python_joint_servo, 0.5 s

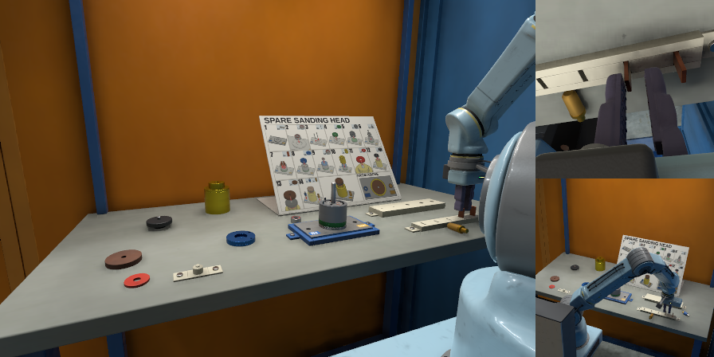R joints 71 44 36 103 -50 52 -30, 418 -373 42, 0 -1 -100, 1 -100 1, 15. Torso joints 521. Camera -29 265 229, 93 -31 -18, -32 -95 -1
arm.servo_j([1.232, 0.771, 0.630, 1.796, -0.872, 0.907, -0.520])
arm.gripper.move(0.015)
torso.move(0.521)

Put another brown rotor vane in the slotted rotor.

arm.servo_j([1.231, 0.771, 0.630, 1.795, -0.872, 0.908, -0.520])
arm.gripper.move(0.000)
